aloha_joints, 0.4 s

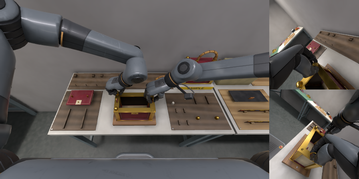R joints 96 78 -122 121 -43 27 107, 393 -88 926, 0 1 -100, 0 100 1, 0, tips 16 37 123, 24 55 125, 6 52 123, -14 42 57. L joints 102 40 -106 104 -93 93 -24, 438 87 930, 0 -1 -100, -26 -97 1, 11, tips 17 -33 123, 25 -61 125, 6 -60 124, -13 -40 60. Torso joints 661. Base. Head 0 55. Camera 122 0 1405, 57 0 -82, 0 -100 0
[1.788, 0.699, -1.843, 1.823, -1.632, 1.628, -0.414, 0.11, 0.017, -0.033, 0.123, 0.025, -0.061, 0.125, 0.006, -0.060, 0.124, -0.013, -0.040, 0.060, 1.674, 1.355, -2.123, 2.104, -0.751, 0.464, 1.870, 0.00, 0.016, 0.037, 0.123, 0.024, 0.055, 0.125, 0.006, 0.052, 0.123, -0.014, 0.042, 0.057, 0.661, 0.000, 0.000, 0.000, -0.001, 0.960]

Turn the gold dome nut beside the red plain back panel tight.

[1.902, 0.885, -1.927, 2.151, -2.002, 1.317, -0.906, 0.00, 0.018, -0.048, 0.118, 0.024, -0.051, 0.122, 0.006, -0.054, 0.122, -0.013, -0.041, 0.058, 1.672, 1.352, -2.127, 2.102, -0.756, 0.463, 1.869, 0.00, 0.023, 0.073, 0.104, 0.022, 0.028, 0.110, 0.006, 0.034, 0.111, -0.013, 0.042, 0.057, 0.660, 0.000, 0.000, 0.000, 0.001, 0.960]
